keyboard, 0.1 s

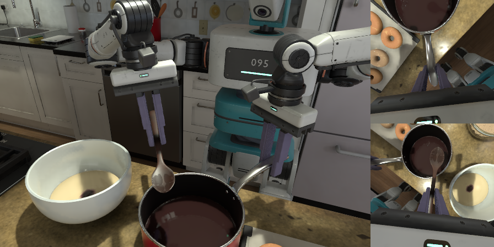R -61 326 509, 14 99 -10, -98 12 -17, 15. L 199 385 488, 0 100 0, -50 0 87, 26. Camera 496, 0 49 87, 100 -1 0

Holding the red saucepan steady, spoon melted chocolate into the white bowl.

R> d11 s9 q3 j2 x15 L> x26
